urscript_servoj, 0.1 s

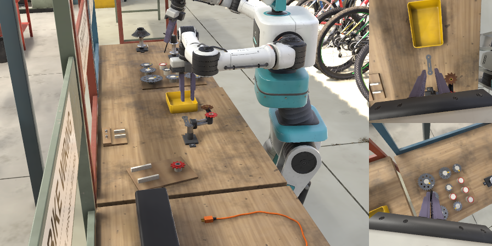R joints 101 68 -83 94 -100 93 -136, 527 -443 215, 32 -13 -94, -35 -94 2, 4. L joints 92 24 -87 104 -88 91 5, 415 48 107, 1 -3 -100, -97 -25 -1, 28. Torso joints 376. Base. Camera 346 1775 799, 4 -91 -42, -100 -4 -2
servoj([1.7669, 1.1909, -1.4513, 1.6452, -1.7388, 1.6307, -2.3661]) # right
rq_move(247) # right
servoj([1.5975, 0.4139, -1.5222, 1.8184, -1.5429, 1.5935, 0.0833]) # left
rq_move(199) # left
set_torso([0.376])
set_base([0.000, 0.000, 0.0000])

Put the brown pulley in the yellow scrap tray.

servoj([1.7683, 1.1907, -1.4506, 1.6471, -1.7387, 1.6327, -2.3644]) # right
rq_move(254) # right
servoj([1.6125, 0.5783, -1.4535, 2.1036, -1.5653, 1.5263, 0.3919]) # left
rq_move(129) # left
set_base([0.000, 0.000, 0.0001])
